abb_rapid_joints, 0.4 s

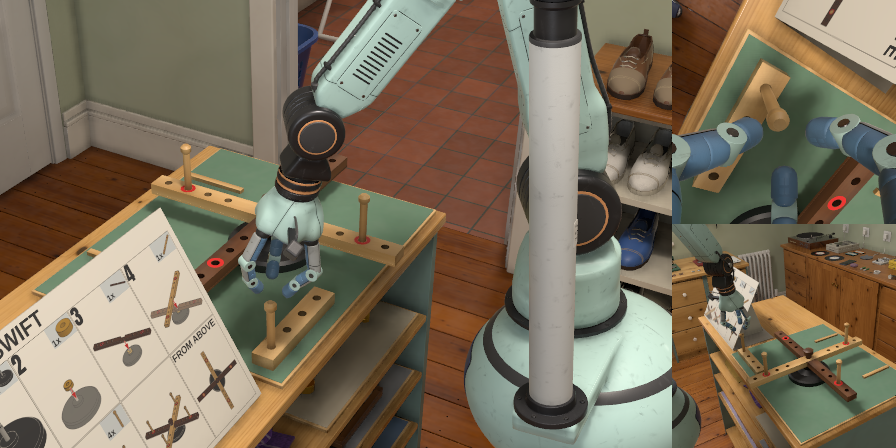R joints -30 4 134 -9 24 35, 321 185 997, 19 10 -98, 98 4 19, 32, tips 0 -24 146, 21 12 147, -20 12 147. Torso joints 291. Base. Camera -315 1208 1863, 39 -74 -54, -88 -48 2
MoveAbsJ [-29.8,3.8,134.3,-9.1,23.7,34.6], vmax, fine, tool0;
g_MoveTo 31.5;
Set_thumb [0.0,-23.8,146.4];
Set_index [20.8,12.1,146.7];
Set_middle [-20.2,11.9,146.6];
Set_torso [291.0];
Set_base [0.0,0.0,0.0];

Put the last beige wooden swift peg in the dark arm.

MoveAbsJ [-29.5,5.4,134.6,-9.2,21.7,34.6], vmax, fine, tool0;
g_MoveTo 31.8;
Set_thumb [0.0,-24.7,146.6];
Set_index [20.8,12.2,146.7];
Set_middle [-20.0,11.9,146.7];
Set_base [-0.1,0.1,0.0];
